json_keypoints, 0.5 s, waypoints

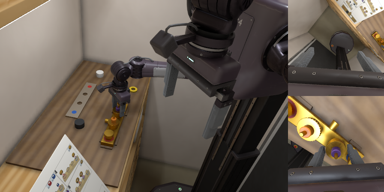R 332 -296 71, 0 0 -100, 28 -96 0, 56. L 354 230 532, 0 0 -100, 19 -98 0, 110. Base. Camera 564 512 809, -31 -73 -61, -94 31 11
{"right": {"points": [332.4, -295.9, 191.1, 321.9, -259.5, 71.0, 343.0, -332.8, 71.2]}, "left": {"points": [353.8, 229.8, 651.5, 366.5, 166.2, 531.5, 341.2, 293.7, 531.6]}, "base": [0.0, 0.0, 0.000]}

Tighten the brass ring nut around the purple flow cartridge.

{"right": {"points": [332.2, -296.1, 191.0, 295.1, -288.9, 70.9, 369.9, -303.6, 71.1]}, "left": {"points": [352.9, 230.2, 651.8, 366.0, 166.1, 532.0, 340.8, 293.7, 531.6]}}
